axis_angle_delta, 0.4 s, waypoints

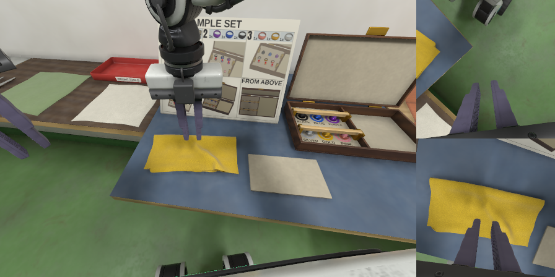R 417 -3 87, -1 -1 -100, -11 -99 1, 20. L 354 278 163, 0 0 -100, -67 74 0, 20. Base. Head -7 49. Camera 148 -9 374, 65 -8 -75, -12 -99 0

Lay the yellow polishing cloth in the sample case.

right position: 0.4 0.5 0.0; rotation: 0.15 -0.08 -0.99 3.9
left position: 0.0 0.0 0.0; rotation: 0.88 0.36 0.33 0.1
base: 0.0 0.0 0.0
